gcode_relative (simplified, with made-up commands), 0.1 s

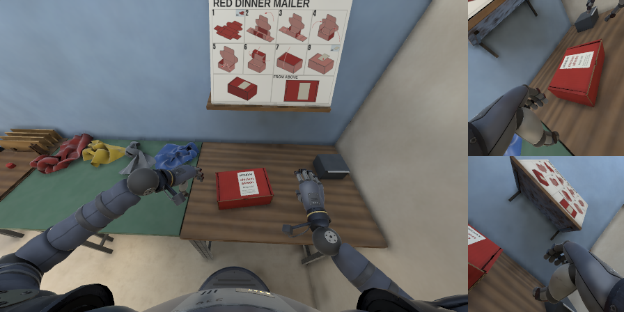R 457 -246 1009, 77 -6 -64, 64 8 77, 63, tips 15 8 125, 21 85 125, 4 86 125, -13 86 122, -28 88 109. L 440 162 1008, 8 -5 -100, -84 54 -9, 62, tips 15 -8 125, 21 -85 125, 4 -85 125, -13 -86 122, -27 -88 109. Base. Head 1 49. Camera 128 1 1545, 66 1 -75, 1 -100 0

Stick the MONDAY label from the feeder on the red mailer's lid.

M2
